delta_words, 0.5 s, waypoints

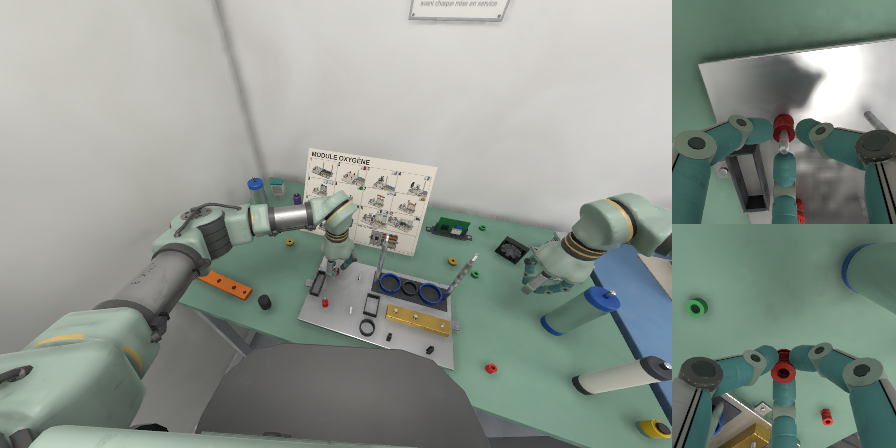R 489 513 280, 0 100 1, 0 1 -100, 12, tips 0 -13 147, 12 7 146, -13 8 146. L 1 586 386, -1 100 0, 100 1 10, 21, tips 0 19 146, 16 -9 146, -16 -9 146. Base. Camera 1494, 0 72 70, 100 0 0

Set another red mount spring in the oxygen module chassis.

R left 55 up 100 near 20 ccw 14 close 12t500514493i486490490m515490491 L left 65 up 70 away 2 open 4t500502500i501499500m499499500 B500500500
